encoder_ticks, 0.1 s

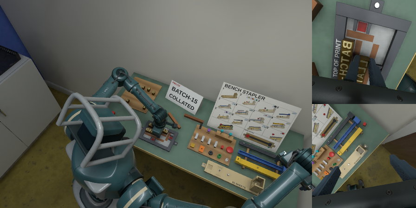R joints 125 55 -97 53 -90 102 -172, 530 -517 384, 29 -5 -96, -20 -98 -1, 110. L joints 93 25 -110 109 86 -71 18, 389 64 33, 1 0 -100, -92 -40 -1, 21. Torso joints 353. Base. Camera -37 -395 1203, 38 45 -81, 76 -65 1
3468,2675,941,2647,1029,3210,88,110,3109,2334,795,3289,3029,1236,2248,21,353,0,0,2048

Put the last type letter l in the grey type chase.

3468,2675,940,2647,1029,3210,88,110,3110,2334,795,3289,3030,1236,2248,36,353,0,0,2048
